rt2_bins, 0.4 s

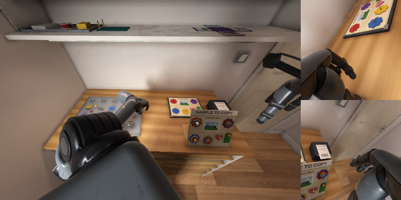R 505 13 390, 0 0 -100, 100 0 0, 96, tips 17 -13 122, 29 106 123, 6 107 125, -18 107 121. L 333 475 56, 1 1 -100, -98 -20 -1, 19, tips 17 -22 124, 26 -71 125, 6 -44 75, -13 -40 67. Base. Head 54 44. Camera 98 66 625, 42 58 -70, 81 -59 0

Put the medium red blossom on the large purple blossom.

0 128 128 128 128 128 128 0 128 128 128 128 128 128 128 128 128 128 128 128 63 161 128 128 129 156 204 128 128 128 128 128 128 128 128 128 128 128 128 128 128 128 128 128
